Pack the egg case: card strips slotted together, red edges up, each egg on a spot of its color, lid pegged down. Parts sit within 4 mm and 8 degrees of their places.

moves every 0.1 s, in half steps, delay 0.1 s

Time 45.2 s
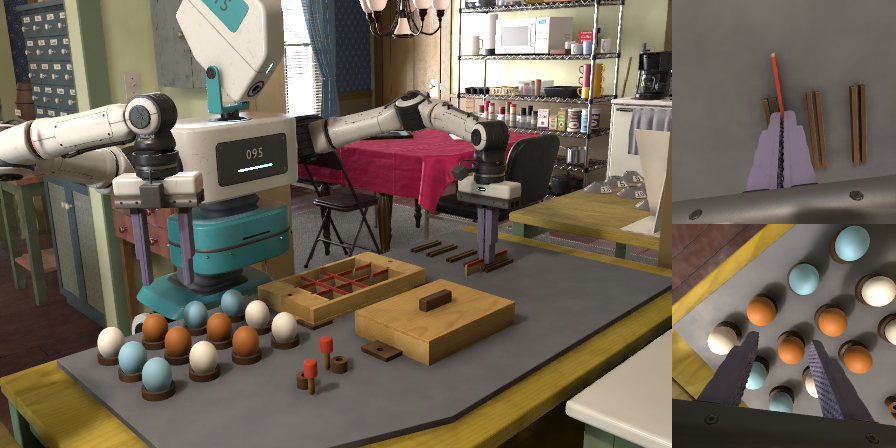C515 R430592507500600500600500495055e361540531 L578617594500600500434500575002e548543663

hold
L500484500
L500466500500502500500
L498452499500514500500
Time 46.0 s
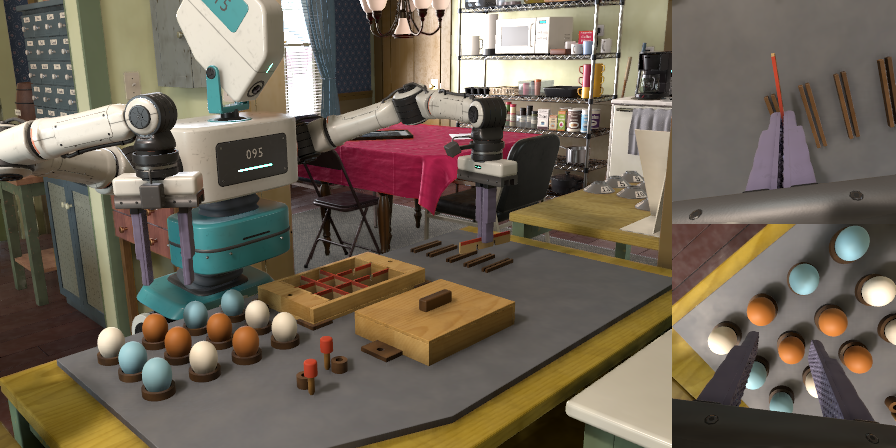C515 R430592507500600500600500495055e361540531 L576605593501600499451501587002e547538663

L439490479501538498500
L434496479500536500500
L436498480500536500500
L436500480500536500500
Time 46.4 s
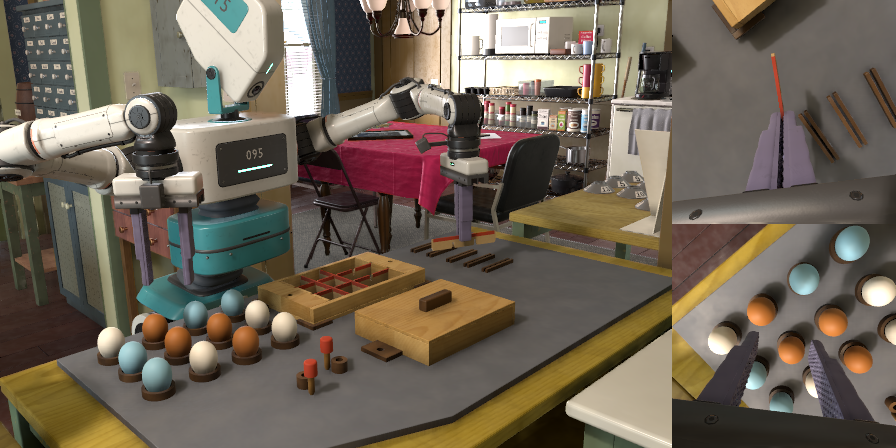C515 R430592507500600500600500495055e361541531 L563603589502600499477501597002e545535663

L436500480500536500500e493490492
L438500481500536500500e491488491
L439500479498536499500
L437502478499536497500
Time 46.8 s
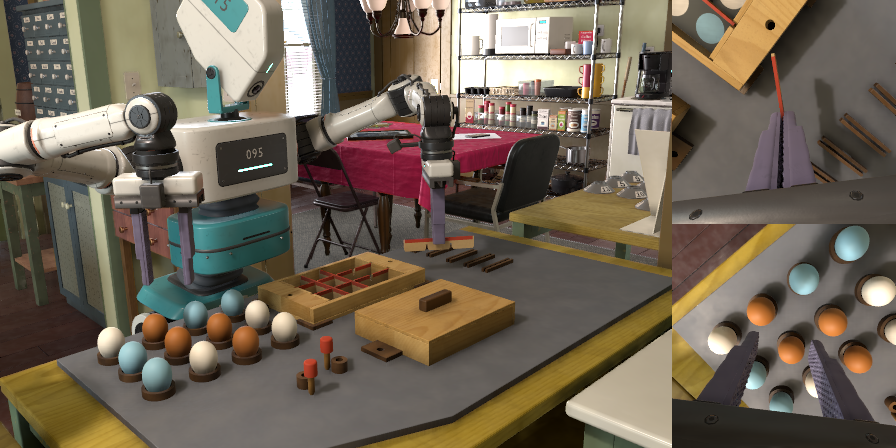C515 R430592507500600500600500495055e361540531 L549603584503600499505501600002e544533661

L436500480501536498500
L436500480500538500500
L438500481500538500500
L438502481500536500500e485494476
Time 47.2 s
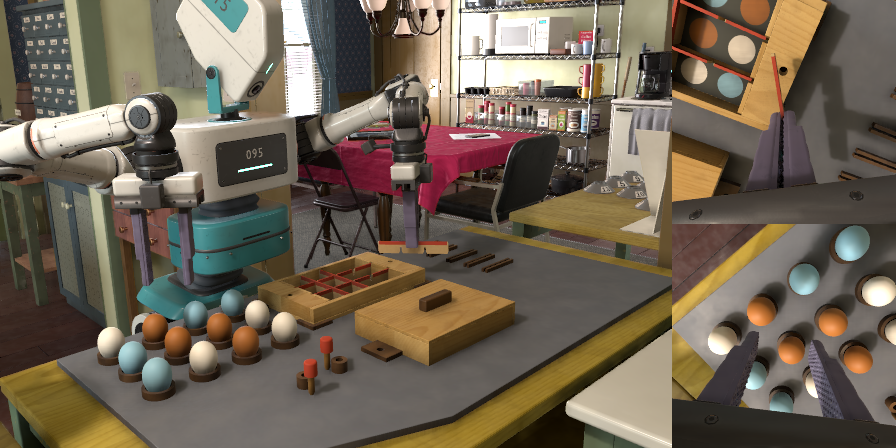C515 R430592507500600500600500495055e361540531 L535603580504600497533501594002e542532657

L437500478500536500500
L435500477499536497500
L434502479499536497500
L436504480500536500500
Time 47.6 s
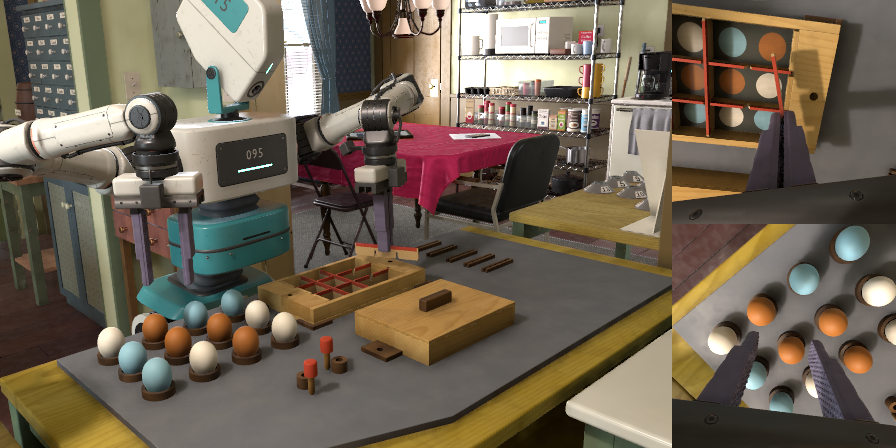C515 R430592507500600500600500495055e361540531 L521603575505600496558500582002e538532651

L444508482500532500500
L462512487500522500500
L480514494500514500500
hold
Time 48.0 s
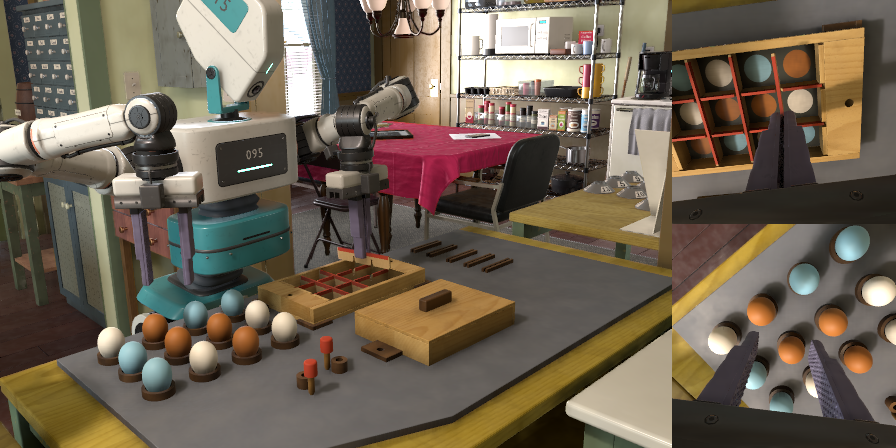C515 R430592507500600500600500495055e361540531 L510605571504600496574500568002e535533644

hold
L500500500
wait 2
L500504500498500499500e497494501
L502510501
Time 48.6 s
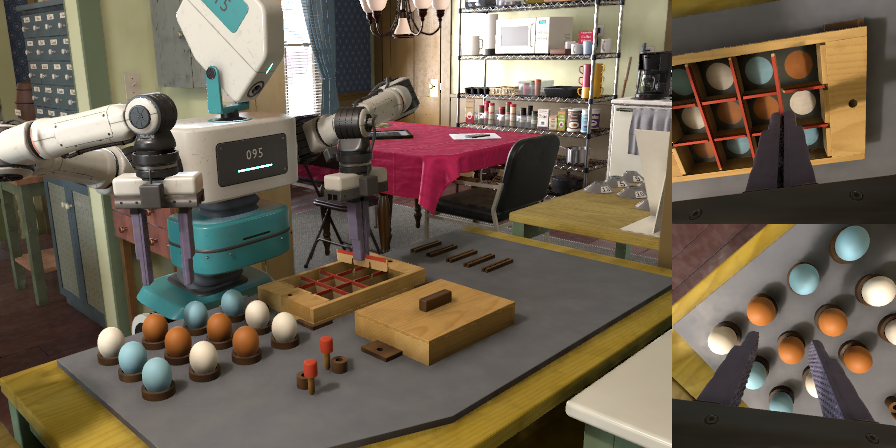C515 R430592507500600500600500495055e361540531 L510606571504600495575500567002e535533644

L499514502
L498516504
L498518504
L499520502502500501500
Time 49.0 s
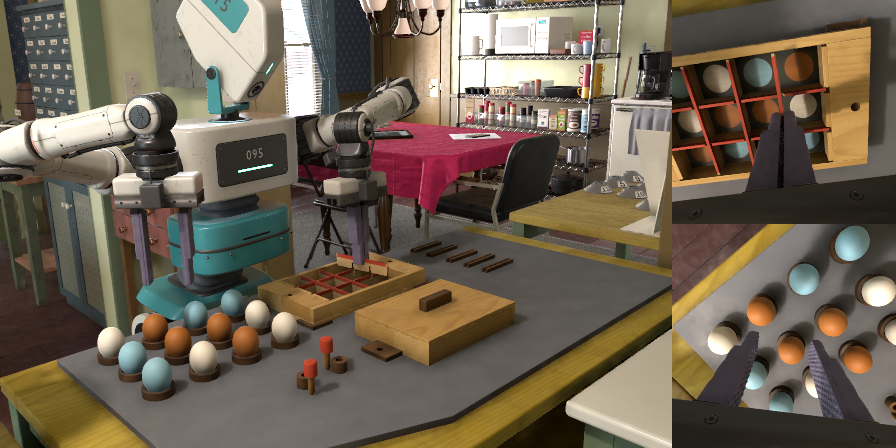C515 R430592507500600500600500495055e361541531 L510608572504600495575500566002e535534644

L500522500505500503500
L501526498506500506500
L501526498504500505500
L502522496
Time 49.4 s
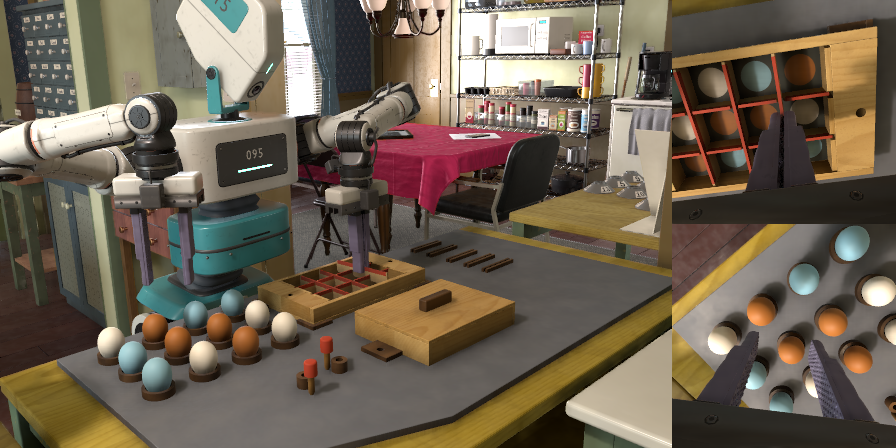C515 R430592507500600500600500495055e361541531 L510613572502600498575500567002e536537643

L501520498
L501522498
L501524498
hold
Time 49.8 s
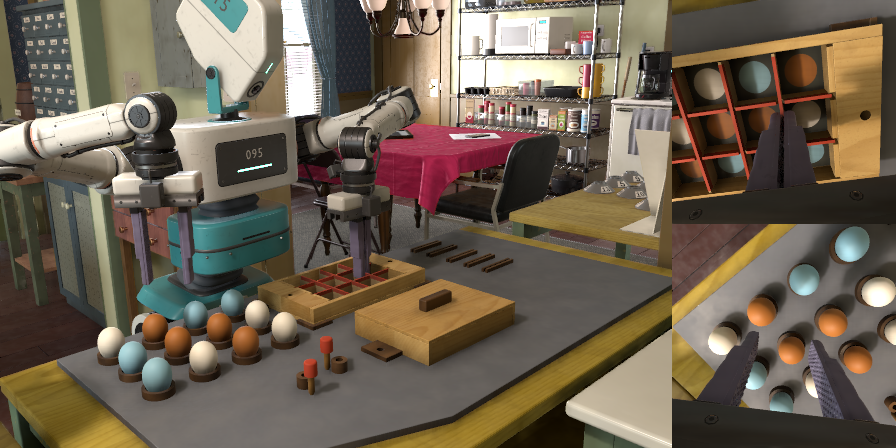C515 R430592507500600500600500495055e361540531 L510615572501600499575500566002e536538642

hold
L500512500502500501500
L500504500504500502514
L500502500
hold
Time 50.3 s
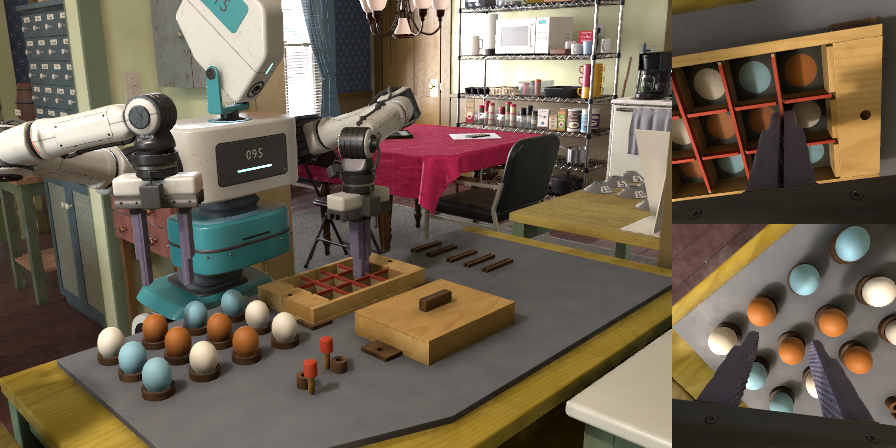C515 R430592507500600500600500495055e361541531 L510615572501600499575500566002e536538642

hold
hold
hold
hold
R506500510 L500484500e496486503
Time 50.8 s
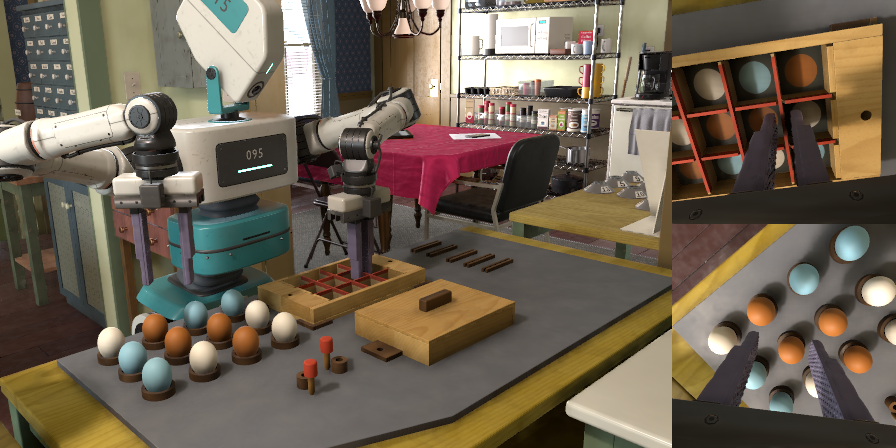C515 R430592507500600500600500495055e361541531 L510615572500600500575500566016e536539641

R515500524 L500464500e495480504
R529500544 L500436500e492470507
R540502562 L504416502e488462510
R549500571 L518414517e497462523
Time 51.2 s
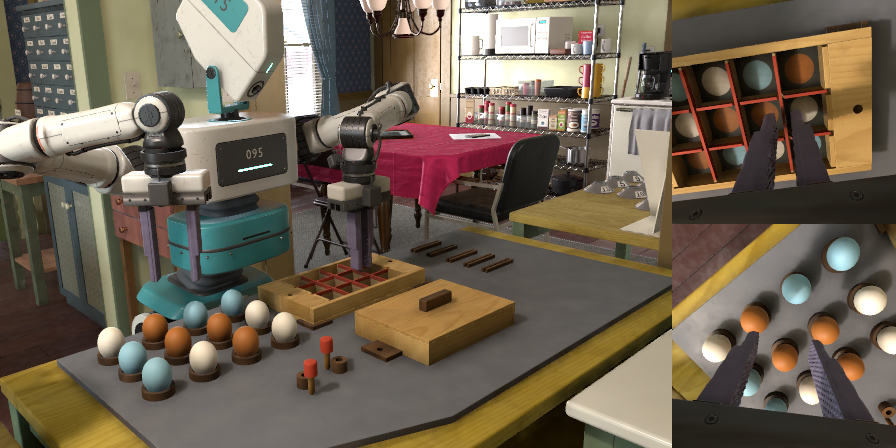C515 R433592512500600500600500495055e362539531 L510607571500600500575500566016e535535642

R550500576 L536426535
R552506577 L555456554
R548516573 L568484568
R536540555 L574498573e541504581
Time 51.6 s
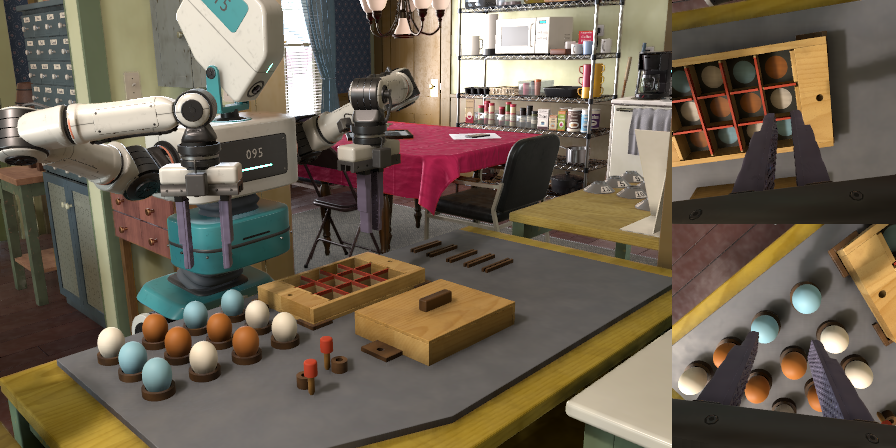C515 R444592529500600499600500495055e370533530 L517592579500600500575500566016e537529651

R523558533 L574500573e534506581
R509554514 L573502572e529510578
R503536504 L574502573e525514577
R500516500 L574500573e522516575
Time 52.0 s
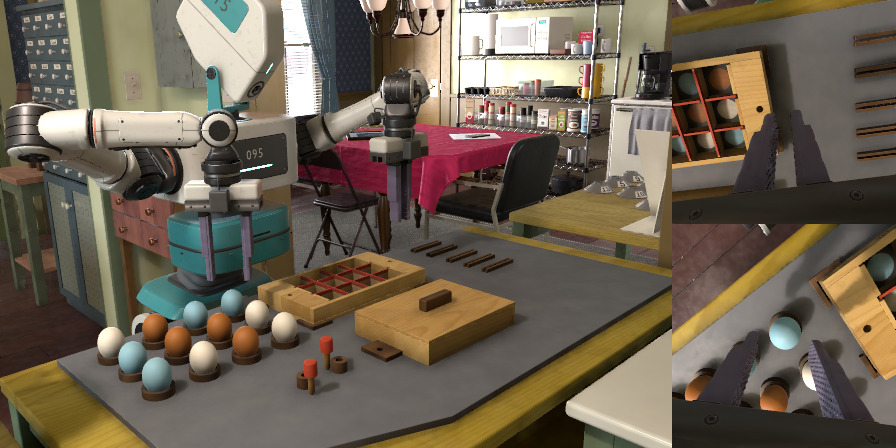C515 R449603537499600500600501495055e375533529 L533592595500600499575500566016e545530669

L574500573e516518572
L574500573e511518569
L574500573e507518567
L573500572e503518563
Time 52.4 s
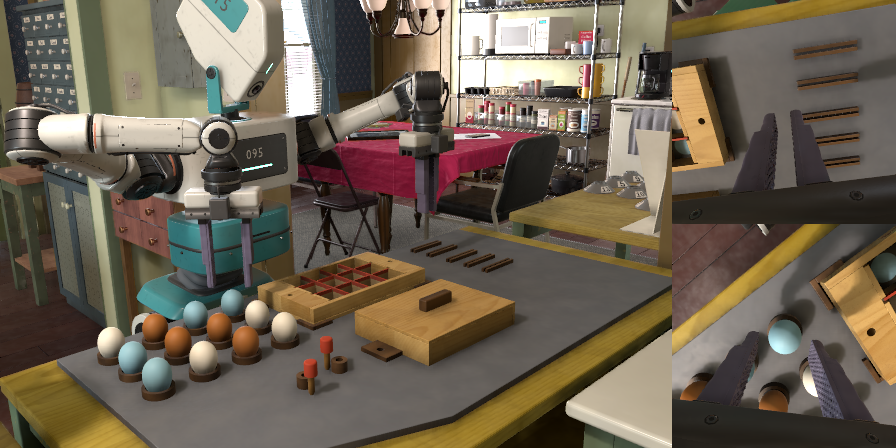C515 R449605537500600500600500495055e375533529 L550592611500600500575500566016e549534686

L574500571e500518559
L572500570e500520552
L567500565e497516544
L551502549e497512532
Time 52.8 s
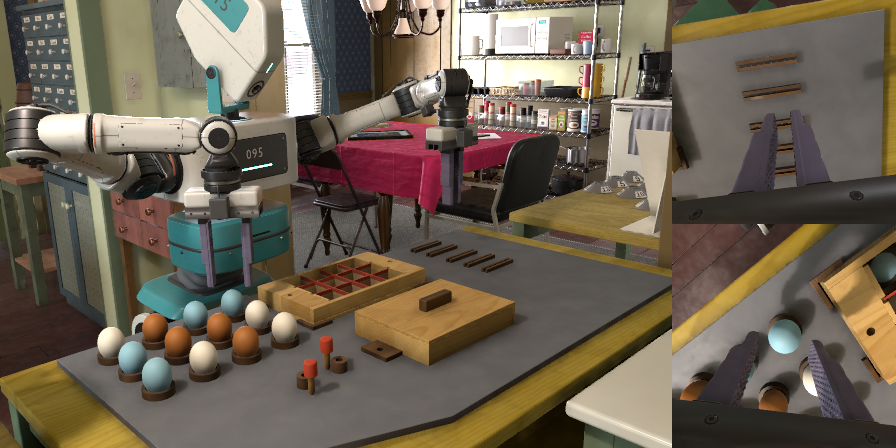C515 R449605537500600500600500495055e375533529 L566592627500600499575500566016e549539699

L533500531
L515500515
L504500505
hold
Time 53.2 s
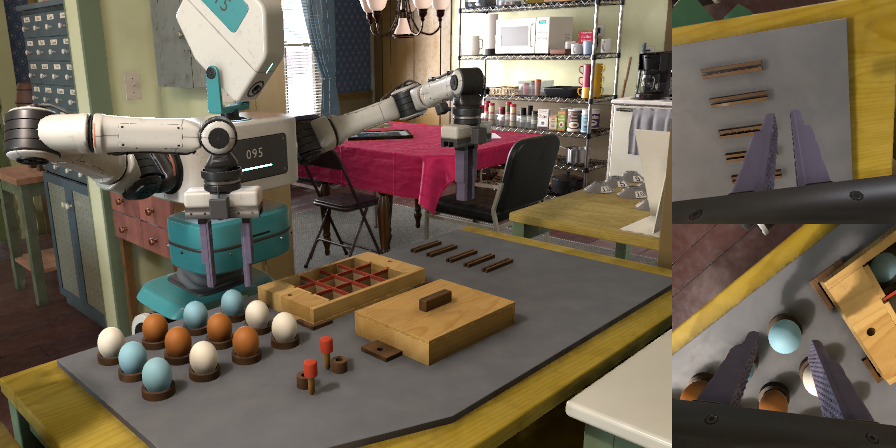C515 R449605537500600500600500495055e375533529 L574592635500600500575500566016e549541704

hold
R503522499
R504542497500502500500
R501542498
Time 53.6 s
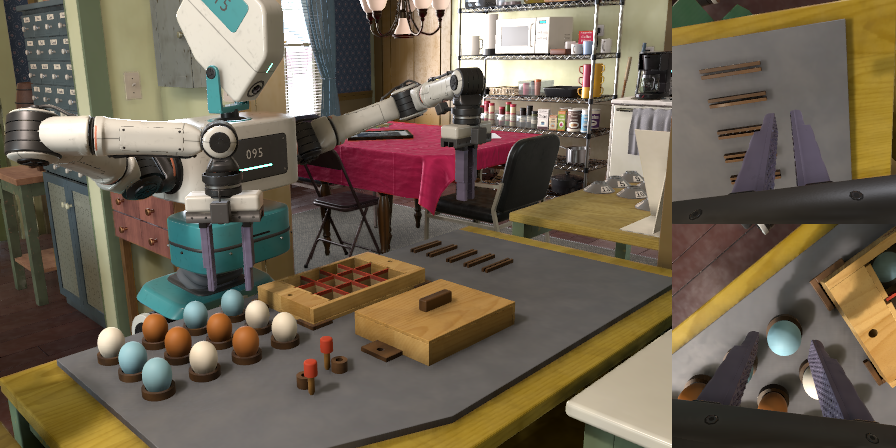C515 R450608537500600500600500494055e375534528 L574592635500600500575500566016e549541704

R500530500498500499482e502520492
R500516500
R500506500500500500500
R500502500
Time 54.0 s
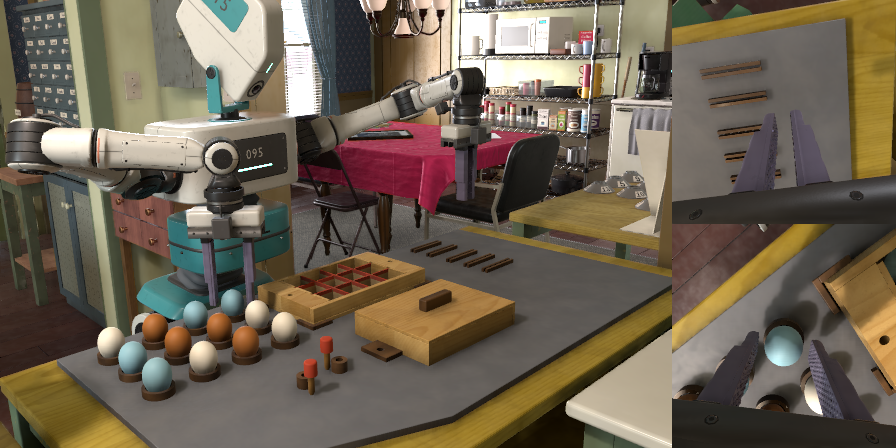C515 R450613537500600500600500494055e376537527 L574592635500600500575500566016e549541704

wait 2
R500500500500500500497
hold
R500500500500500500496
R500500500500500500508
hold
R500498500
R500482500
R502462501
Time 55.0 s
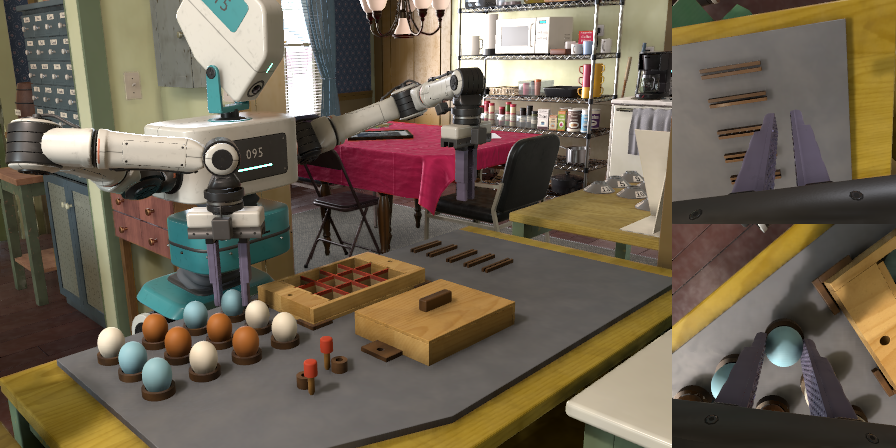C515 R450614537500600500600500494038e376538527 L574592635500600500575500566016e549541704

R513438505
R528424510
R559446525e562454508
R590478536e593454508
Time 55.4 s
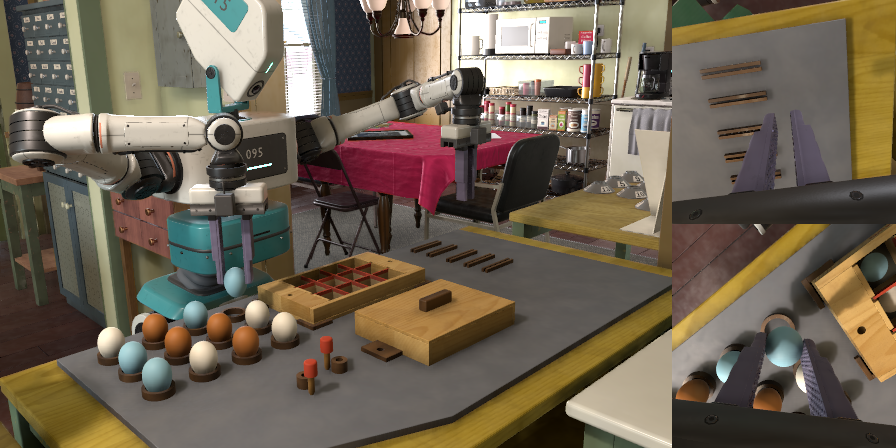C515 R453601538500600500600500494038e378533528 L574592635500600500575500566016e549541704

R603496541e608466510
R605500542e606478513
R603500541e602484520
R603500541e601490526
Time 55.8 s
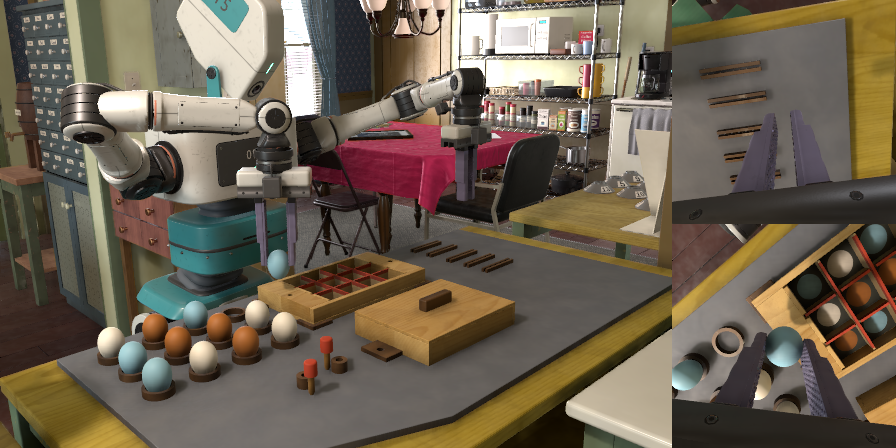C515 R474598547499600500600501494038e401525531 L574592635501600500575500566016e549541704

R605500542e601496531
R605500542e599502536
R603502541e597508544
R602502538e594514549
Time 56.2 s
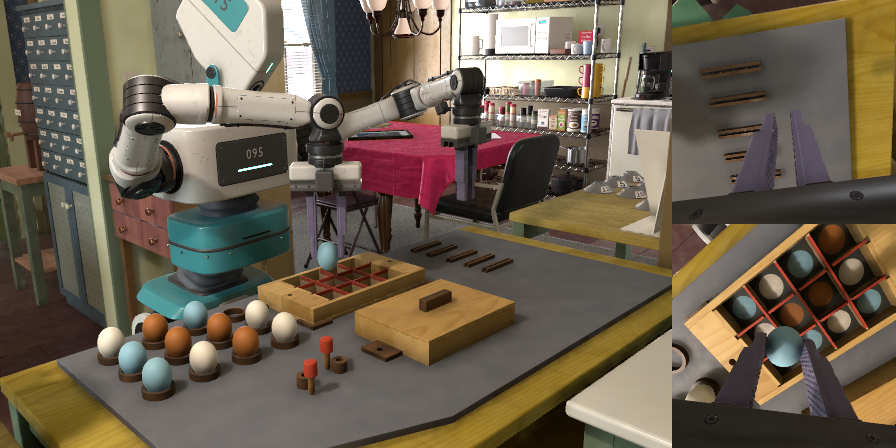C515 R496598556499600500600501494038e424524538 L574592635501600500575500566016e549540704

R602502538e591522555
R594506536e583526557
R566516526e557524542
R536520512e532518521
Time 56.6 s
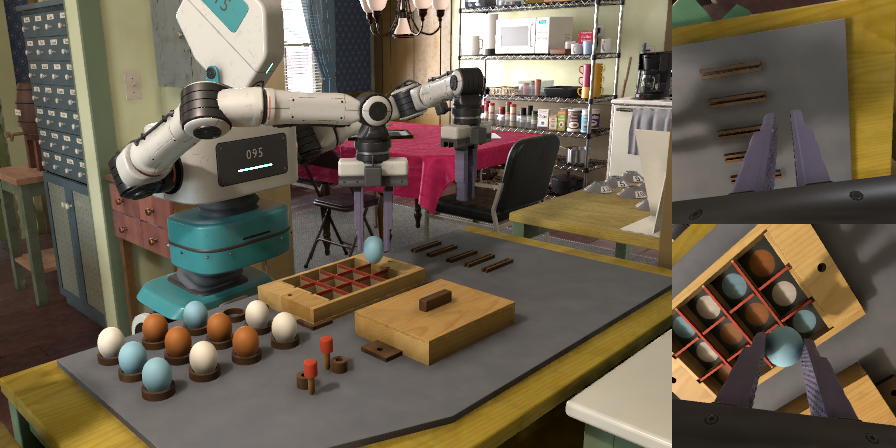C515 R518599565499600500600501494038e445528551 L574592635501600500575500566016e549541704

R515514501e512510507
hold
hold
R500500500
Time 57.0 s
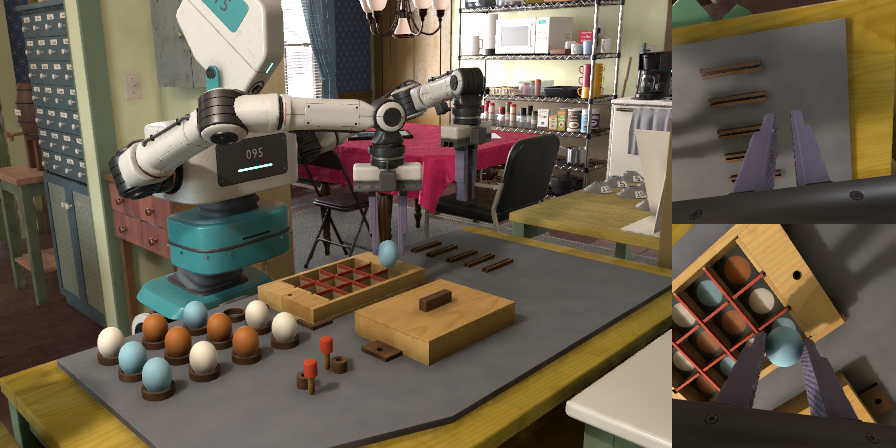C515 R523602567500600500600500494038e449531554 L574592635500600500575500566016e549541704

R500502500
R500516500
R499530497
R499534497
R498532499
